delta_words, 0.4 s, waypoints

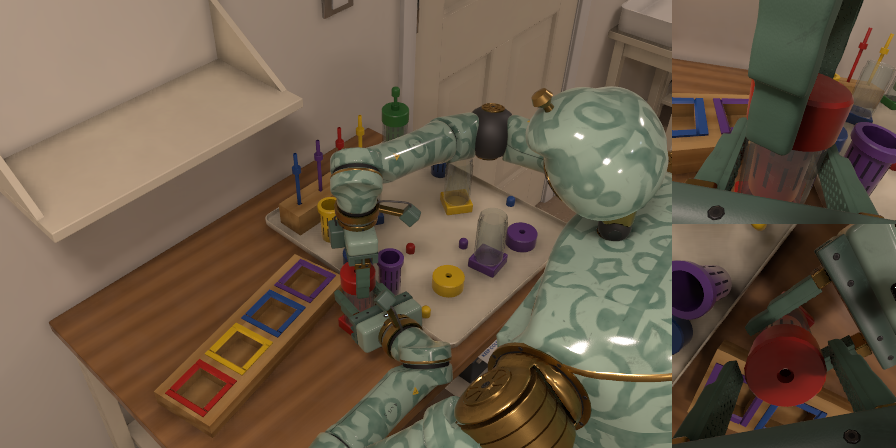R 6 886 886, 0 100 -1, 15 0 -99, 72. L 1 933 891, -49 13 86, 87 0 50, 53. Base. Camera 1017, -2 66 75, 100 4 0

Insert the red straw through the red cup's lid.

R right 1 up 46 away 43 tipaway 1 cw 4 tipleft 3 L down 1 tipaway 0 close 10 B500500500
